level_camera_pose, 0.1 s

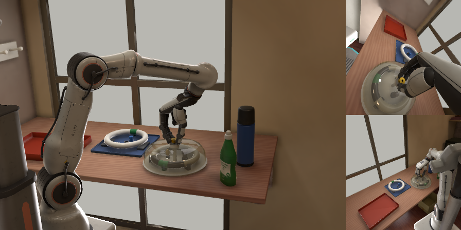R -14 563 1417, 1 100 0, -75 1 66, 16, tips 21 46 176, 34 82 178, 9 84 178, -14 61 80, -31 60 73. Base. Camera 1433, -1 31 95, 100 3 0
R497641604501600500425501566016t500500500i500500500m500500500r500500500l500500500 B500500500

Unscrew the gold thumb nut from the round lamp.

R497640604499600499419500559001t500515496i498491498m500492497l501500500
